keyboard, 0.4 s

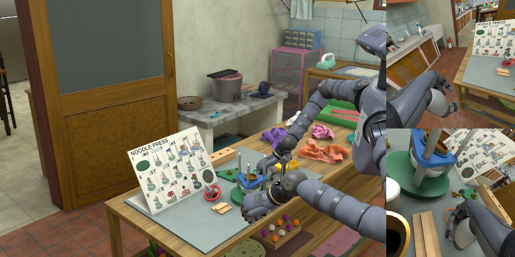R 307 968 1710, 0 100 0, -100 0 3, 0, tips 18 39 106, 19 53 108, 7 43 73, -10 40 65, -22 39 59. L 168 743 1106, 4 91 42, 100 0 -9, 15, tips 15 -26 124, 15 -68 125, 7 -43 74, -10 -40 66, -22 -39 59. Base. Camera 978, -1 37 93, 100 3 0

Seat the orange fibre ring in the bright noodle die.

R> r45 s1 middle 0 0 -3 ring 0 0 -3 little 0 1 -2
